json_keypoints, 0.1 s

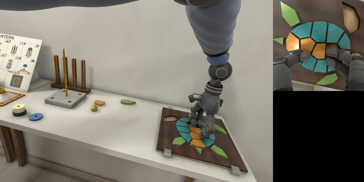R 425 -1073 25, 0 2 -100, 99 -13 -1, 42, tips 0 -33 159, 15 31 160, -15 32 160. Base. Camera -91 -711 409, 91 -13 -39, -9 -99 11
{"arm": {"points": [425.8, -1075.3, 144.9, 394.5, -1069.2, 25.1, 456.1, -1077.0, 24.7], "thumb": [0.0, -33.4, 158.7], "index": [15.2, 30.9, 159.7], "middle": [-15.2, 31.6, 160.5]}, "base": [0.0, 0.0, 0.000]}

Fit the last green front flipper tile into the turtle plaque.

{"arm": {"points": [426.0, -1075.7, 151.4, 393.5, -1069.7, 31.7, 457.0, -1076.7, 31.1], "thumb": [0.0, -33.5, 158.8], "index": [15.2, 32.9, 160.7], "middle": [-15.2, 33.6, 160.5]}, "base": [-0.1, 0.0, 0.000]}
